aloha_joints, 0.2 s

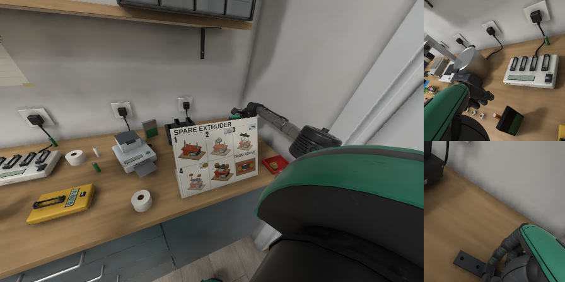R joints 45 68 -34 52 85 -49 -8, 540 -636 22, 6 13 -99, 95 -32 1, 4, tips 15 31 124, 16 58 125, 6 43 73, -10 40 65, -21 40 58. L joints 66 24 -29 91 19 -110 44, 605 221 229, 0 0 -100, -90 -43 0, 96, tips 15 12 123, 21 -106 124, 4 -106 125, -13 -107 122, -28 -104 102. Torso joints 268. Base. Head -42 33. Camera 110 -60 476, 57 -56 -60, -67 -74 7
[1.153, 0.411, -0.500, 1.592, 0.323, -1.922, 0.773, 1.00, 0.015, 0.012, 0.123, 0.021, -0.106, 0.124, 0.004, -0.106, 0.125, -0.013, -0.107, 0.122, -0.028, -0.104, 0.102, 0.793, 1.181, -0.596, 0.906, 1.480, -0.855, -0.134, 0.04, 0.015, 0.031, 0.124, 0.016, 0.058, 0.125, 0.006, 0.043, 0.073, -0.010, 0.040, 0.065, -0.021, 0.040, 0.058, 0.268, 0.000, 0.000, 0.000, -0.734, 0.575]

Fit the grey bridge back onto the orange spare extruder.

[1.152, 0.411, -0.499, 1.593, 0.323, -1.922, 0.773, 1.00, 0.015, 0.012, 0.123, 0.021, -0.106, 0.124, 0.004, -0.106, 0.125, -0.013, -0.107, 0.122, -0.028, -0.104, 0.102, 0.792, 1.195, -0.594, 0.926, 1.479, -0.863, -0.119, 0.00, 0.017, 0.044, 0.121, 0.017, 0.047, 0.122, 0.006, 0.043, 0.070, -0.010, 0.040, 0.062, -0.020, 0.040, 0.056, 0.268, 0.000, 0.000, 0.000, -0.732, 0.575]
